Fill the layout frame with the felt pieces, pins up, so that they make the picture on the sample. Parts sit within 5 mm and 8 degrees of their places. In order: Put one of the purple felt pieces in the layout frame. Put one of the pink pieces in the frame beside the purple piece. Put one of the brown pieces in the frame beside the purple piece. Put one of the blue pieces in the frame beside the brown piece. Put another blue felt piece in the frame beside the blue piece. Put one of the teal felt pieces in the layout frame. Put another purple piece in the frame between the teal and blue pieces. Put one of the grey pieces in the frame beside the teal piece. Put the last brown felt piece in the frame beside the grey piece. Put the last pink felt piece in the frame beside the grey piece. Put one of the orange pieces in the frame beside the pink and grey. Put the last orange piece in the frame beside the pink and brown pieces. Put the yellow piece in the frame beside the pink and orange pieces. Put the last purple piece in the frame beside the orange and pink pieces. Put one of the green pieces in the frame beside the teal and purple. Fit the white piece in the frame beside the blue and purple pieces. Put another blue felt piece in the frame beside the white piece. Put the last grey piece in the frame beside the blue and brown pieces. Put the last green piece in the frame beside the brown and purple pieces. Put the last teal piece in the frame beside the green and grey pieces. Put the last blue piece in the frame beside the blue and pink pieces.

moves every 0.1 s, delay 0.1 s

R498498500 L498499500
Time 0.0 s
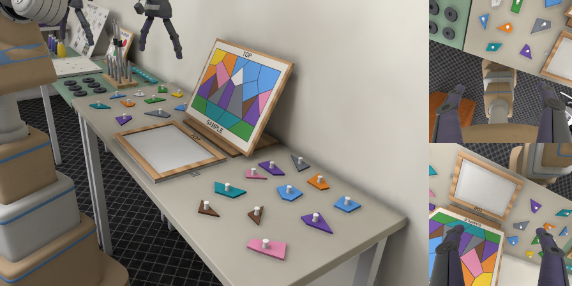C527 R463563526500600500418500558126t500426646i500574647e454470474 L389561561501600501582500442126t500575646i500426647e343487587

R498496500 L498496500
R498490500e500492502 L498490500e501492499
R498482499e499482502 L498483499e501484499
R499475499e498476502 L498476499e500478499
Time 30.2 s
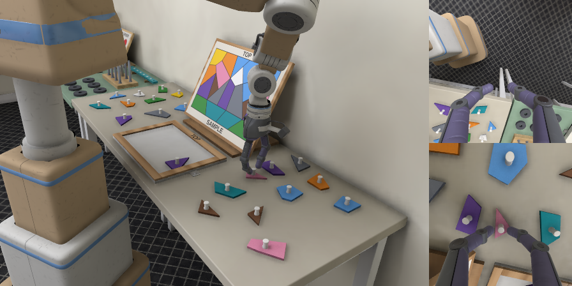C527 R531625463500600500434500425022t500480646i500519646e537517424 L341587562499600499425500566025t500521646i500479646e295495549

R499502500
R499501500
hold
hold
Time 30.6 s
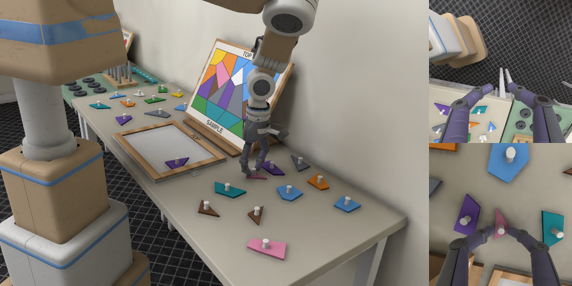C527 R531626464500600500434500425022t500480646i500519646e537518425 L341587562499600499425500566025t500521646i500479646e295495549

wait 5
R499499498
R500499497
hold
hold
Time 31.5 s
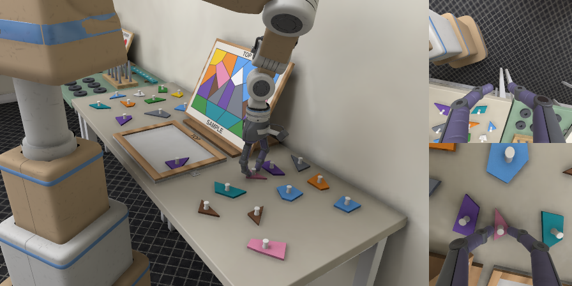C527 R531626463500600500434500425022t500480646i500519646e537518424 L341587562499600499425500566025t500521646i500479646e295495549

hold
Rt500505500i500496500
hold
Rt500506500i500495500
Rt500506500i500495500
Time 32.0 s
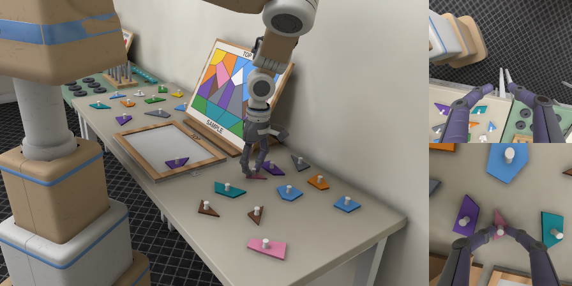C527 R531626463500600500434500425015t500485646i500516646e537518424 L341587562499600499425500566025t500521646i500479646e295495549

Rt500505500i500495500
Rt500506500i500495500
Rt500502499i500498499
Rt500503498i500495498
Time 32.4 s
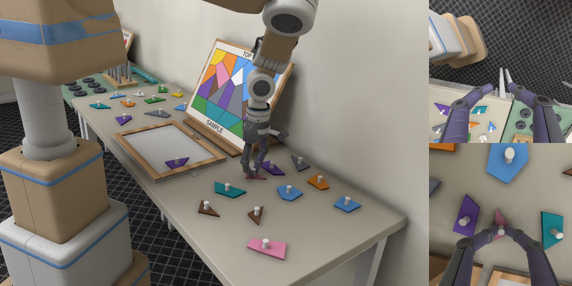C527 R531626463500600500434500425007t500490647i500513647e537518424 L341587562499600499425500566025t500521646i500479646e295495549

hold
Rt500505498i500493498
hold
hold
R500493499
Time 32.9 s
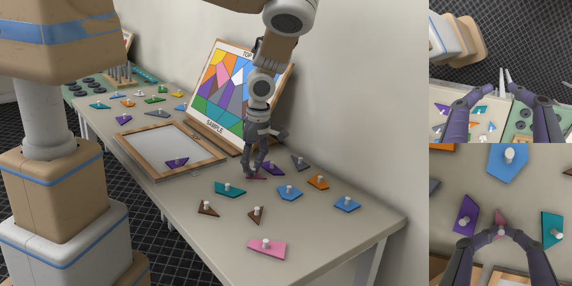C527 R531626463500600500434500425006t500490646i500512647e537518424 L341587562499600499425500566025t500521646i500479646e295495549

R500487499
R500480500
R498477500500502500500
R492479502500508500500
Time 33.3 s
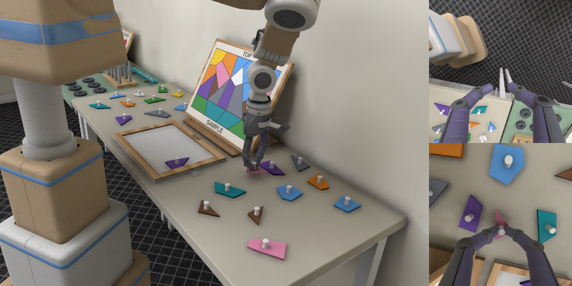C527 R531620463500600500434500425006t500490646i500512647e537515422 L341587562499600499425500566025t500521646i500479646e295495549

R486483503500515500500
R483488504500518500500
R483492504500519500500
R484494504499519500500
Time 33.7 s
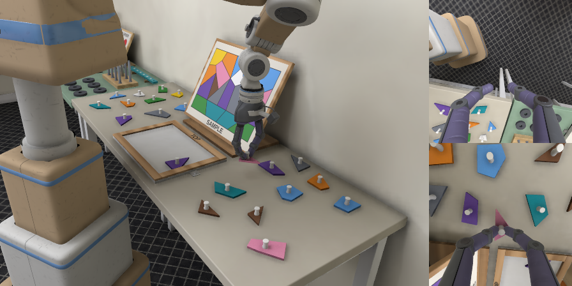C527 R525614465501600500419501441006t500490646i500512647e538513421 L341587562499600499425500566025t500521646i500479646e295495549

R484495503499519501500
R485495503500519500500
R485496503500519500500
R484496504500519500500
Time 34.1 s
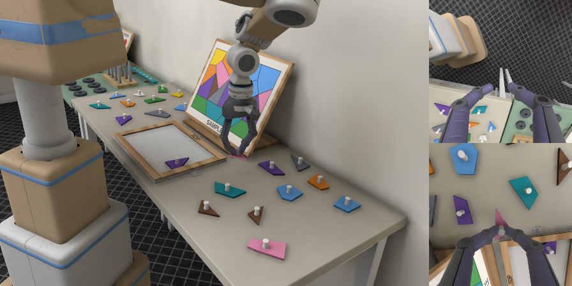C527 R519612467501600500406500466006t500490646i500512647e538514424 L341587562499600499425500566025t500521646i500479646e295495549

R484496504500519500500
R484496504500519500500
R483497504500519501500e500502513
R484498503500519501500
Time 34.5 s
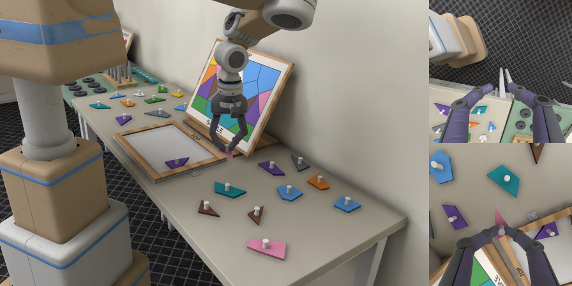C527 R512611469500600500400500494006t500490646i500512647e537516428 L341587562499600499425500566025t500521646i500479646e295495549

R484498503500519500500
R484498503500519500500
R485499504500519500500
R485499504500519500500
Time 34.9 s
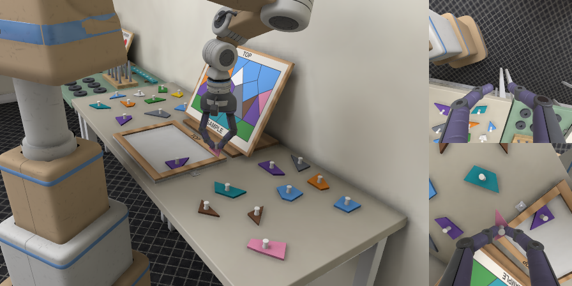C527 R506611470500600500402500521006t500490646i500512647e537518433 L341587562499600499425500566025t500521646i500479646e295495549

R485499504500519500500
R485500504500518500500
R484501504500518500500e496503517
R484501503500519500500
